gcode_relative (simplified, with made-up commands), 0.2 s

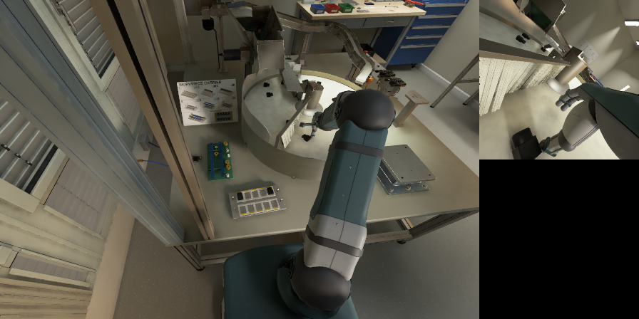R 698 -261 256, 19 -8 -98, 90 -39 21, 70, tips 15 4 125, 24 89 125, 7 89 125. Base. Camera 15 166 919, 62 -5 -79, -8 -100 0

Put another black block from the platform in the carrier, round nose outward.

G91 G1 X-13.5 Y7.3 Z-0.5 A0.0 B0.0 C0.0 S69.5
